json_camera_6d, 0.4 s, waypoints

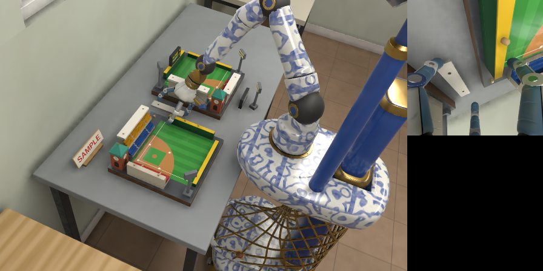R -126 -99 1501, -53 63 57, -77 -7 -64, 128, tips 0 -72 147, 63 36 147, -63 35 147. Base. Camera 1934, 12 -66 -74
{"arm": {"position": [-0.126, -0.099, 1.501], "rotation": [0.359, 0.775, -0.520, -0.769, -0.070, -0.636], "gripper": 0.128, "thumb": [0.000, -0.072, 0.147], "index": [0.063, 0.036, 0.147], "middle": [-0.063, 0.035, 0.147]}, "base": [0.000, 0.000, 0.000]}

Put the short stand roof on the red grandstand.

{"arm": {"position": [-0.214, -0.130, 1.513], "rotation": [0.358, 0.777, -0.519, -0.769, -0.071, -0.636], "gripper": 0.129, "thumb": [0.000, -0.071, 0.147], "index": [0.063, 0.036, 0.147], "middle": [-0.063, 0.036, 0.147]}, "base": [0.000, 0.000, 0.000]}
